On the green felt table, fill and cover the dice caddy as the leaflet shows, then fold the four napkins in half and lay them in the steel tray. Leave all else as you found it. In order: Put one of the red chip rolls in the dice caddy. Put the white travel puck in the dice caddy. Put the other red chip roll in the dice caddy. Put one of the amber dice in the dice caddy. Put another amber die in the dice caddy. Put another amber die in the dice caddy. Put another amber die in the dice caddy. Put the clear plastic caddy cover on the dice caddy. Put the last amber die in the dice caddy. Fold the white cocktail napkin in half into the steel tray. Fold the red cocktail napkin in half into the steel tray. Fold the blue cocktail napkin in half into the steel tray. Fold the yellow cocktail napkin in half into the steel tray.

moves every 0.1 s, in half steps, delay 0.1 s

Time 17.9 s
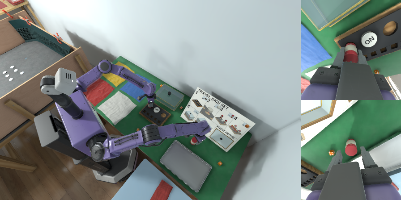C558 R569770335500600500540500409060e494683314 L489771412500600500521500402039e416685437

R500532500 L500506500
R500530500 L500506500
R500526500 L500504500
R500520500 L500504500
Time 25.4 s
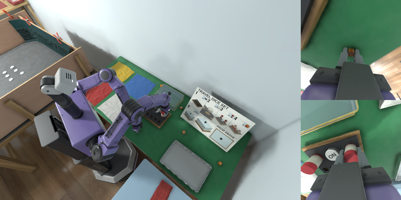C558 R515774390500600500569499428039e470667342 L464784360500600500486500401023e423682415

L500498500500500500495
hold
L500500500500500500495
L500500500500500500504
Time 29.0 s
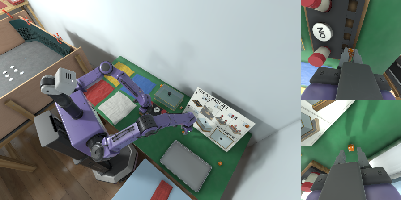C558 R553778354499600500531500405040e488678325 L481774390500600500438499422018e418688436

L512514519501504498500
L506508510
hold
hold
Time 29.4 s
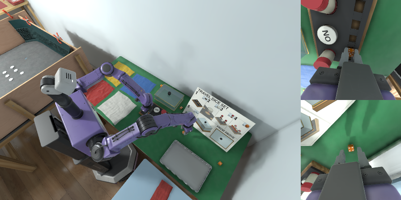C558 R553778354500600500531500405040e488678325 L484776393500600500436500423018e418691436

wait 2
R500502500 L503500499
R500506500501500498496 L504500500
R500510500 L504502500
R500514500498498499500 L503504499
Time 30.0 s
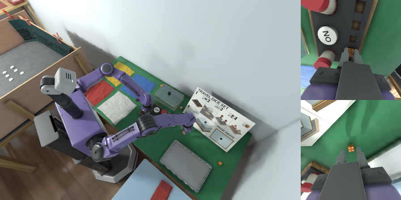C558 R553779354500600501531500405036e488678325 L484776393500600500436500423018e418691436

R500518500 L500506500
R502520501500498500496 L500506500
R502518501 L500508500
R500516500 L500508500
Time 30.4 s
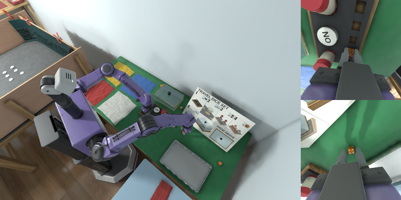C558 R553782354500600500532500405032e489680326 L484777393500600500436500423018e419692436

R498512499 L500508500
R500508500 L500506500
L500506500
L500506500
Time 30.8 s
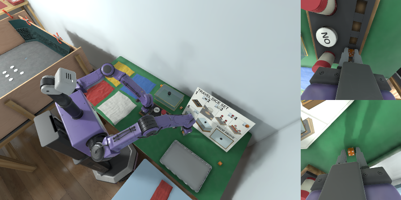C558 R553784354500600500532500405032e490681326 L484779393500600500436500423018e419693436

Le500510504
hold
hold
hold
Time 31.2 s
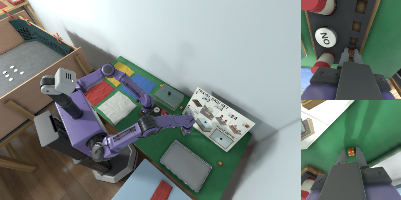C558 R553784354500600500532500405032e490682326 L484780393500600500436500423018e419694436

hold
R498500499500500500495
hold
R500500500498500499495
hold
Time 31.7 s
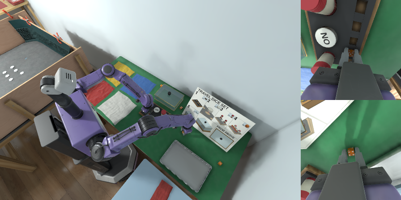C558 R553784354500600500532500405023e490681326 L485780393500600500436500423018e419694436

R500500500500500500495
hold
R500500500500500500495
hold
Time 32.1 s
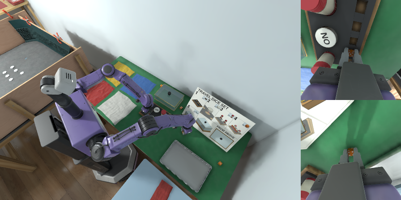C558 R553784354500600500532500405018e490681326 L485780393500600500436500423018e419694436

R499500502500500500495
hold
R500500500500500500504
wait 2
L498500499500500500512
hold
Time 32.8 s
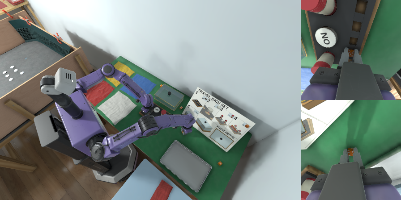C558 R553784354500600500532500405018e490682326 L485780393500600500436500423018e419694436

hold
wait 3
R498488499 L500488500
R494474499500498500500 L499474502
R487456499500496500500 L497454505
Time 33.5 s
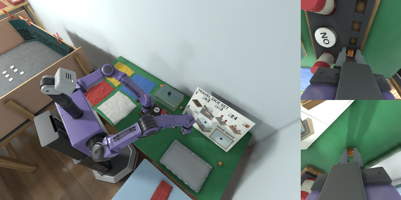C558 R553784354500600500532500405018e489681326 L484779393500600500436500423030e419694436

R473448503500492500500 L491442508500500500503
R450454511500486500500 L478434522
R429466519500480500500 L464436535500500500506e458460541
R411478527499474502500 L454442552
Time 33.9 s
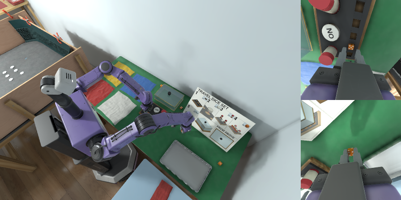C558 R549776354501600500537500407018e486673325 L483770395501600500436500423030e416687438

R403482530499470502500 L450450564499500502507
R399486532499468502500 L456460576499498502500
R399488532501468503500 L465472586e442490554
R401490536501470503500 L472484594499496502500
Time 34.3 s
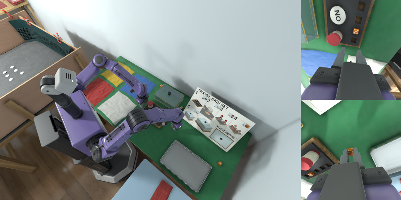C558 R532772359501600500553499415018e477662326 L475760406501600500436500423037e406681447

R405492542499472502500 L477490597499496502500
R410496552500476500500 L479490601
R415500560500478500500 L480490599500496500503e450508538
R417502565502482501500 L480490599500494500500e452510535
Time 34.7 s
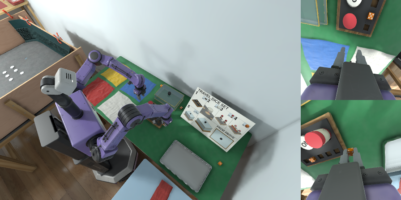C558 R515771367500600500567500426018e469656329 L470757423500600499438500421037e396681456

R420502567502484501500 L481492593e457512531
R427506564500486500500 L484494576502496501500e468508521
R435512557499488502500 L489496556
R447518548499492502500 L494498531
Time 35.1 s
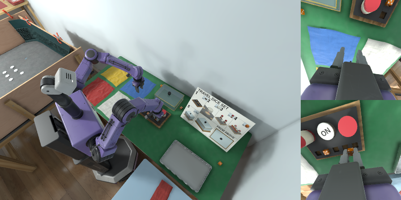C558 R500771379501600500575500433018e462655335 L467756440500600499440499420040e388683462

R460522537
R473522526
R483518518
R490510510
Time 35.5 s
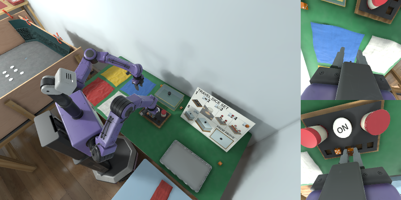C558 R492775386500600499577500436018e459657341 L466756444500600500441500419040e386683463

hold
hold
R501500498
hold
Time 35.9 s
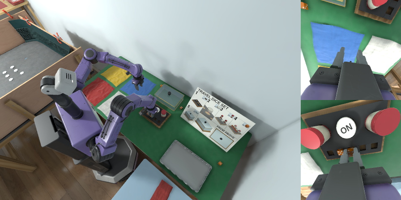C558 R491776388500600500577500436018e459658342 L466756444500600500441500419040e386683463

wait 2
R501500498
R501502498
R502504497
R501506498
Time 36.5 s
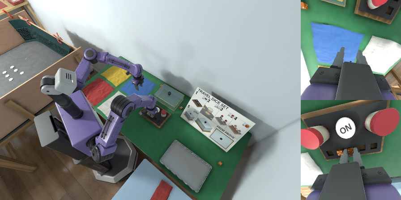C558 R491776387500600500577500436018e459658342 L466756444500600500441500419040e386683463

R500506500
R500506500
R500506500
R500506500
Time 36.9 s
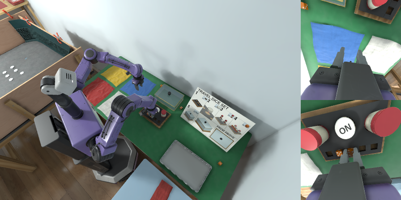C558 R491778387500600500577500436018e460659342 L466756444500600500441500419040e386683463

R500508500
R500508500
R500506500
R500504500
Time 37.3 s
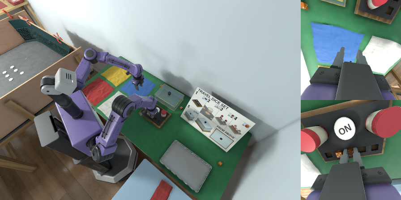C558 R491779387500600500577500436018e460660343 L466756444500600500441500419040e386683463

hold
R500502500
hold
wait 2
R500500500500500500510
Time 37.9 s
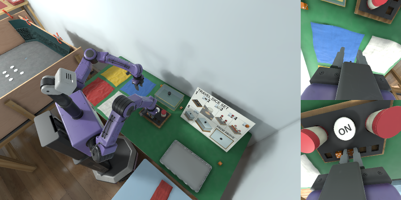C558 R491780387500600500577500436018e460660343 L466756444500600500441500419040e386683463

R500500500500500500508
hold
hold
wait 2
R500488500
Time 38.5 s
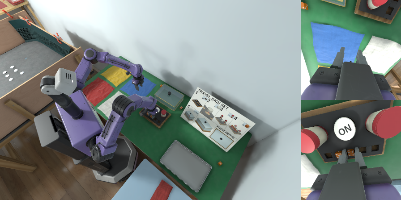C558 R491780387500600500577500436026e460660343 L466756444500600500441500419040e386683463

R501474498
R504456493
R508444482500500500503
R520438461
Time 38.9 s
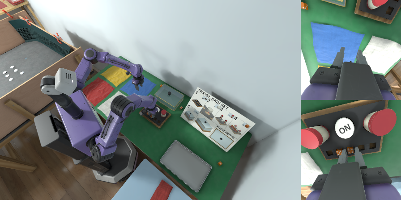C558 R492774387500600500577500436026e459658341 L466756444500600500441500419040e386683463

R531440442
R543448425
R550454416500500500500
R559468412
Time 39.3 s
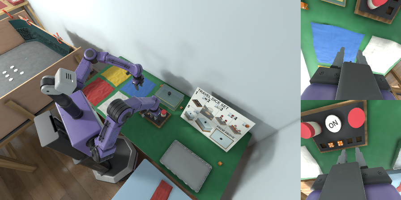C558 R497764376500600500577500436029e459651332 L466756444500600500441500419040e386683463

R565480410500500500503
R569490411
R571494412500502500503
R573496413
